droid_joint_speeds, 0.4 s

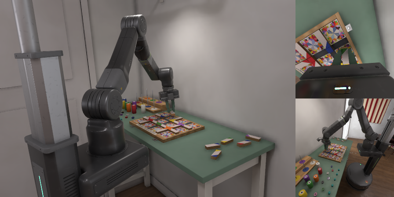R joints -18 54 76 -5 47 -29, 636 106 62, 7 -5 -100, 77 -63 9, 21. Torso joints 475. Base. Camera -456 -707 478, 72 66 -24, 66 -75 -6

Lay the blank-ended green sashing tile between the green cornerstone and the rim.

[-0.10, -0.33, 0.76, 0.07, -0.31, 1.79, 1.00, 0.000, 0.000, 0.000, 0.000]
